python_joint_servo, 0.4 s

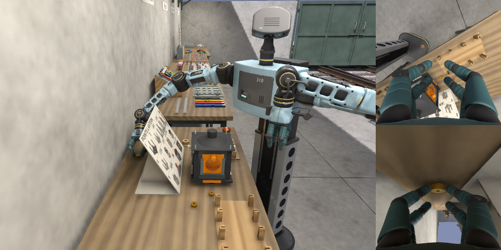R joints 65 62 -100 61 -26 42 -5, 554 -376 22, 43 56 -71, -80 60 0, 29, tips 18 -23 131, 19 22 131, -19 22 131, -19 -23 130. L joints 104 85 -83 135 106 -104 -106, 324 292 296, 0 0 -100, 93 37 0, 22, tips 19 19 131, 19 -19 131, -19 -19 131, -19 19 131. Torso joints 736. Base. Camera 998 726 676, -53 -75 -39, -82 58 0
right.servo_j([1.126, 1.081, -1.748, 1.064, -0.450, 0.739, -0.090])
right.gripper.move(0.029)
right.move_thumb(0.018, -0.023, 0.131)
right.move_index(0.019, 0.022, 0.131)
right.move_middle(-0.019, 0.022, 0.131)
right.move_ring(-0.019, -0.023, 0.130)
left.servo_j([1.818, 1.477, -1.443, 2.350, 1.856, -1.819, -1.849])
left.gripper.move(0.022)
left.move_thumb(0.019, 0.019, 0.131)
left.move_index(0.019, -0.019, 0.131)
left.move_middle(-0.019, -0.019, 0.131)
left.move_ring(-0.019, 0.019, 0.131)
torso.move(0.736)
base.move(0.000, 0.000, 0.000)

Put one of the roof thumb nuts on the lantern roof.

right.servo_j([1.127, 1.082, -1.749, 1.066, -0.451, 0.737, -0.089])
right.gripper.move(0.021)
right.move_thumb(0.018, -0.019, 0.131)
right.move_index(0.019, 0.019, 0.131)
right.move_middle(-0.019, 0.018, 0.131)
right.move_ring(-0.019, -0.020, 0.131)
left.move_middle(-0.019, -0.020, 0.131)
left.move_ring(-0.019, 0.020, 0.131)
